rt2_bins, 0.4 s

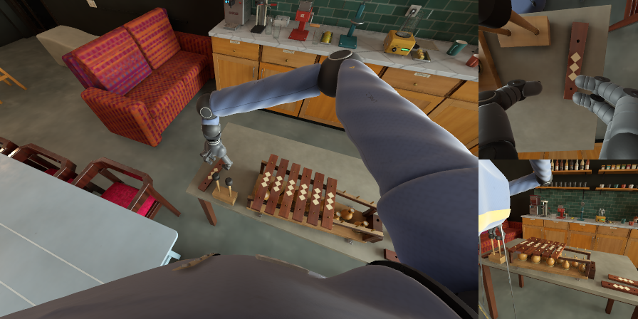R 643 142 146, -1 -1 -100, 45 89 -1, 50, tips 0 -37 160, 15 35 161, -15 35 161. Base. Camera 131 2 930, 57 3 -82, 5 -100 0

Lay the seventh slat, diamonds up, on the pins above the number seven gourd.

0 138 157 67 128 128 127 171 128 128 128 128 128 128 128 128 128 128 128 128
